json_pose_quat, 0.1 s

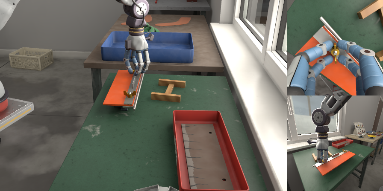R 773 -343 67, 1 0 -100, -39 -92 0, 8, tips 18 -12 146, 18 12 147, -18 13 147, -18 -13 147. Base. Camera -381 -846 532, 84 35 -42, 38 -92 0
{"arm": {"position": [0.773, -0.343, 0.067], "rotation": [0.001, -0.980, 0.201, -0.003], "gripper": 0.008, "thumb": [0.018, -0.012, 0.146], "index": [0.018, 0.012, 0.147], "middle": [-0.018, 0.013, 0.147], "ring": [-0.018, -0.013, 0.147]}, "base": [0.000, 0.000, 0.000]}

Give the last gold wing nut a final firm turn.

{"arm": {"gripper": 0.000, "thumb": [0.018, -0.007, 0.146], "index": [0.018, 0.006, 0.147], "middle": [-0.018, 0.008, 0.147], "ring": [-0.018, -0.008, 0.147]}}
